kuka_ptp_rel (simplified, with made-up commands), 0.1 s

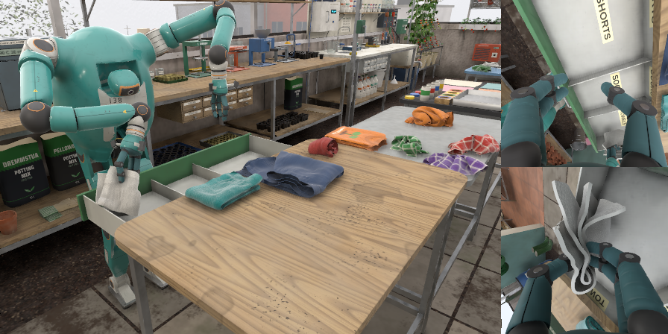R joints 62 36 -68 105 36 -116 -46, 447 -198 828, 29 -53 -79, -37 70 -61, 4, tips 0 -12 144, 12 10 145, -12 9 145. L joints 117 73 -120 116 -76 59 35, 408 261 942, 1 0 -100, 94 -33 0, 49, tips 0 34 146, 12 -33 147, -12 -32 147. Torso joints 482. Base. Camera 1474 -659 1317, -64 66 -39, 72 70 -1

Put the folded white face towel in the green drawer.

R: PTP_REL {A1 1.09, A2 -0.43, A3 -1.05, A4 -1.42, A5 2.53, A6 0.04, A7 3.12}
R: GRIP(0.0)
L: PTP_REL {A1 -0.09, A2 -0.04, A3 -0.01, A4 -0.06, A5 0.01, A6 -0.04, A7 -0.05}
L: GRIP(49.7)
